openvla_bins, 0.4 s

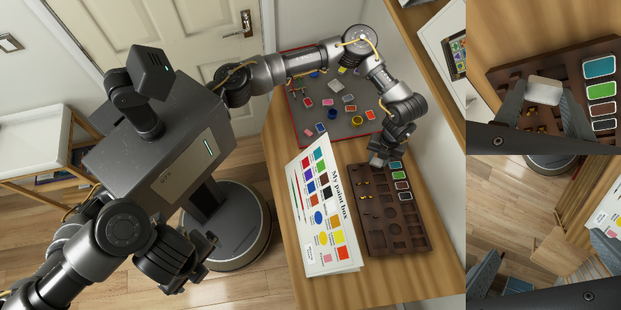R -74 239 670, 16 41 90, 66 -72 21, 110. L 524 20 1123, 8 54 84, 89 34 -30, 41. Base. Camera 1178, -16 -41 -90

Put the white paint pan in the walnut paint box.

128 128 128 128 128 128 255 166 187 95 119 105 77 82 128 128 128
